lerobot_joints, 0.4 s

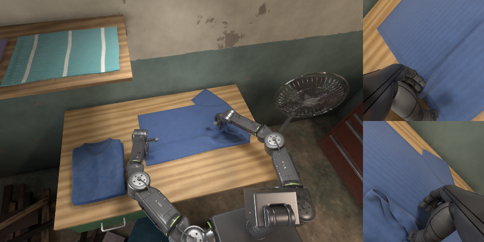R joints 88 19 -111 49 82 -47 41, 712 -169 31, -10 0 -99, 99 -4 -10, 45, tips 13 11 104, 18 68 105, 3 68 105, -10 68 102, -23 70 92. L joints 87 36 -103 51 95 -68 13, 621 315 34, -48 2 -88, -88 3 48, 45, tips 12 -11 104, 17 -68 105, 3 -68 106, -10 -68 102, -23 -70 91. Torso joints 683. Base. Camera 3 295 1202, 55 -17 -82, -26 -97 2
{"right_j1.pos": 87.6, "right_j2.pos": 19.1, "right_j3.pos": -110.7, "right_j4.pos": 48.7, "right_j5.pos": 81.7, "right_j6.pos": -46.7, "right_j7.pos": 41.2, "right_grip.pos": 55, "right_thumb_x.pos": 12.7, "right_thumb_y.pos": 10.5, "right_thumb_z.pos": 104.3, "right_index_x.pos": 17.8, "right_index_y.pos": 67.8, "right_index_z.pos": 105.1, "right_middle_x.pos": 3.3, "right_middle_y.pos": 67.5, "right_middle_z.pos": 104.9, "right_ring_x.pos": -10.5, "right_ring_y.pos": 67.8, "right_ring_z.pos": 101.9, "right_little_x.pos": -22.8, "right_little_y.pos": 69.9, "right_little_z.pos": 91.8, "left_j1.pos": 86.6, "left_j2.pos": 36.4, "left_j3.pos": -102.9, "left_j4.pos": 51.2, "left_j5.pos": 95.2, "left_j6.pos": -68.3, "left_j7.pos": 12.9, "left_grip.pos": 55, "left_thumb_x.pos": 12.4, "left_thumb_y.pos": -10.6, "left_thumb_z.pos": 104.0, "left_index_x.pos": 17.2, "left_index_y.pos": -67.8, "left_index_z.pos": 105.1, "left_middle_x.pos": 3.3, "left_middle_y.pos": -68.0, "left_middle_z.pos": 105.5, "left_ring_x.pos": -10.5, "left_ring_y.pos": -67.9, "left_ring_z.pos": 101.9, "left_little_x.pos": -23.4, "left_little_y.pos": -69.6, "left_little_z.pos": 91.4, "t1.pos": 683.0, "forward.pos": 0.0, "left.pos": 0.0, "turn_left.pos": 0.0}

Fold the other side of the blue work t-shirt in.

{"right_j1.pos": 87.6, "right_j2.pos": 18.0, "right_j3.pos": -109.7, "right_j4.pos": 45.7, "right_j5.pos": 81.8, "right_j6.pos": -45.7, "right_j7.pos": 39.4, "right_grip.pos": 55, "right_thumb_x.pos": 12.5, "right_thumb_y.pos": 10.0, "right_thumb_z.pos": 104.3, "right_index_x.pos": 17.8, "right_index_y.pos": 67.9, "right_index_z.pos": 105.1, "right_middle_x.pos": 3.3, "right_middle_y.pos": 67.6, "right_middle_z.pos": 104.8, "right_ring_x.pos": -10.1, "right_ring_y.pos": 68.4, "right_ring_z.pos": 102.6, "right_little_x.pos": -22.7, "right_little_y.pos": 69.9, "right_little_z.pos": 91.8, "left_j1.pos": 87.6, "left_j2.pos": 37.8, "left_j3.pos": -102.1, "left_j4.pos": 53.7, "left_j5.pos": 93.1, "left_j6.pos": -64.4, "left_j7.pos": 14.2, "left_grip.pos": 56, "left_thumb_x.pos": 12.3, "left_thumb_y.pos": -10.7, "left_thumb_z.pos": 104.0, "left_index_x.pos": 17.2, "left_index_y.pos": -67.9, "left_index_z.pos": 105.1, "left_middle_x.pos": 3.4, "left_middle_y.pos": -68.2, "left_middle_z.pos": 105.7, "left_ring_x.pos": -10.1, "left_ring_y.pos": -68.5, "left_ring_z.pos": 102.6, "left_little_x.pos": -23.3, "left_little_y.pos": -69.7, "left_little_z.pos": 91.4, "t1.pos": 683.0, "forward.pos": -0.2, "left.pos": 0.0, "turn_left.pos": 0.0}
